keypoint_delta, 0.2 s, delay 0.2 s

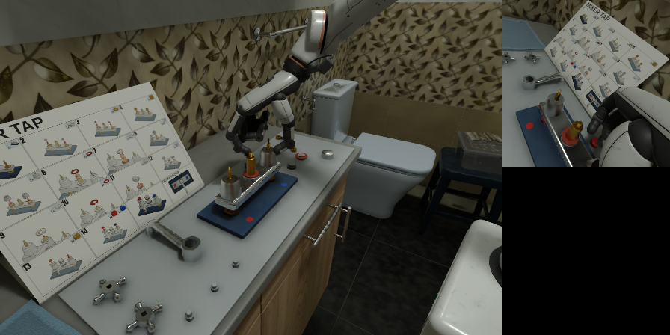R 20 333 614, 2 99 -14, -100 2 1, 32, tips 22 30 158, 23 103 160, 9 62 106, -14 59 92, -30 55 84. Base. Camera 453, -1 52 86, 100 2 0

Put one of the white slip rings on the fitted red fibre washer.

R515510595503501499494500502t500500500i500500500m500500500r500499501l500500501 B500500500
